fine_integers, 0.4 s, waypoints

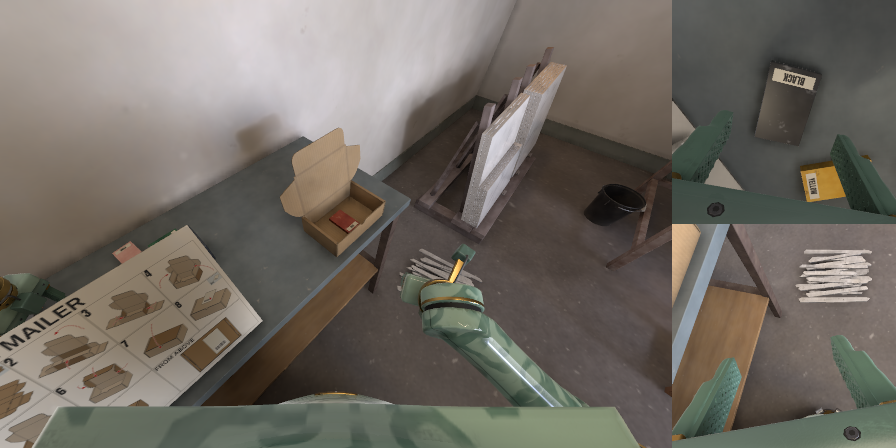R 348 -192 151, 56 -17 -81, -31 -95 -1, 75. L 293 625 86, 0 1 -100, 99 10 0, 82. Base. Head 0 52. Camera 113 0 658, 62 0 -78, 0 -100 0
34767,-19151,15055,28703,-4539,9371,7549,29259,62528,8579,-21012,-23330,-123,8173,0,0,0,5,9009

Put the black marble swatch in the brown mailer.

34809,-19141,15037,28702,-4538,9364,7549,29695,62535,1429,-21114,-23238,-112,8173,3,27,-7,-6,9013
